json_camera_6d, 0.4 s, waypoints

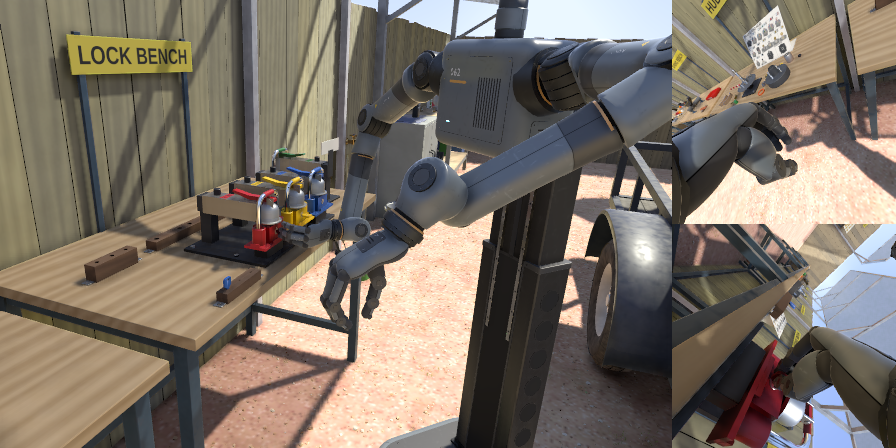R -151 27 1434, -96 -19 19, -24 31 -92, 0, tips 17 38 123, 24 53 126, 6 55 125, -13 47 121. L 28 132 742, -3 94 33, 97 -6 25, 24, tips 17 -27 124, 25 -67 125, 6 -67 125, -14 -67 121. Base. Camera 1437, 3 -94 -33
{"right": {"position": [-0.151, 0.027, 1.434], "rotation": [-0.115, 0.933, 0.340, -0.241, 0.305, -0.921], "gripper": 0.000, "thumb": [0.017, 0.038, 0.123], "index": [0.024, 0.053, 0.126], "middle": [0.006, 0.055, 0.125], "ring": [-0.013, 0.047, 0.121]}, "left": {"position": [0.028, 0.132, 0.742], "rotation": [-0.257, -0.324, 0.911, 0.966, -0.056, 0.252], "gripper": 0.024, "thumb": [0.017, -0.027, 0.124], "index": [0.025, -0.067, 0.125], "middle": [0.006, -0.067, 0.125], "ring": [-0.014, -0.067, 0.121]}, "base": [0.000, 0.000, 0.000]}

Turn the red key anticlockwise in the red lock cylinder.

{"right": {"position": [-0.149, 0.027, 1.436], "rotation": [0.057, 0.681, 0.730, -0.221, 0.722, -0.656], "gripper": 0.000, "thumb": [0.024, 0.067, 0.109], "index": [0.022, 0.031, 0.115], "middle": [0.006, 0.042, 0.118], "ring": [-0.012, 0.047, 0.121]}, "left": {"position": [0.026, 0.132, 0.744], "rotation": [-0.257, -0.324, 0.910, 0.966, -0.055, 0.253], "gripper": 0.024, "thumb": [0.018, -0.026, 0.123], "index": [0.026, -0.068, 0.125], "middle": [0.006, -0.067, 0.125], "ring": [-0.015, -0.067, 0.121]}, "base": [0.000, 0.000, 0.001]}
